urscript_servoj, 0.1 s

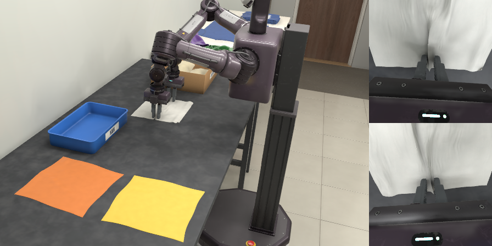R joints 112 22 -124 106 -61 12 82, 445 -87 13, 0 0 -100, 100 0 0, 14. L joints 111 29 -124 108 -63 10 76, 446 124 13, 0 0 -100, -100 0 0, 14. Torso joints 635. Base. Camera -145 1721 845, 24 -86 -45, -95 -30 6
servoj([1.9462, 0.3815, -2.1595, 1.8482, -1.0597, 0.2124, 1.4237]) # right
rq_move(223) # right
servoj([1.9407, 0.5029, -2.1613, 1.8862, -1.0925, 0.1800, 1.3345]) # left
rq_move(223) # left
set_torso([0.635])
set_base([0.000, 0.000, 0.0000])

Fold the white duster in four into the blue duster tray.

servoj([1.9393, 0.3881, -2.1625, 1.8476, -1.0496, 0.2084, 1.4181]) # right
rq_move(239) # right
servoj([1.9353, 0.5045, -2.1655, 1.8845, -1.0877, 0.1754, 1.3311]) # left
rq_move(239) # left
set_base([0.000, 0.000, 0.0001])
